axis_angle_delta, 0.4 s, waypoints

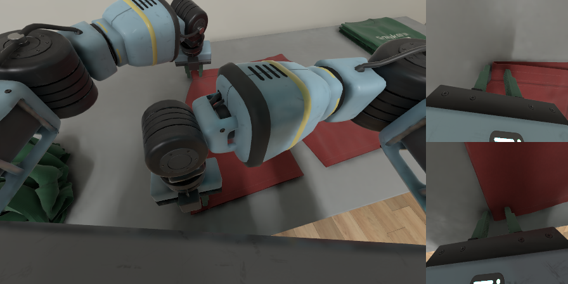R 297 48 16, -13 -4 -99, 26 -97 0, 34. L 744 98 19, 34 6 -94, 18 -98 0, 32. Base. Head 3 57. Camera 216 4 386, 54 3 -84, 5 -100 0

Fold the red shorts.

right position: 0.0 -0.2 -0.2; gripper: 2.9
left position: 0.0 -0.1 -0.3; gripper: 2.7
base: 0.0 0.0 0.0
head: -0.1 0.0
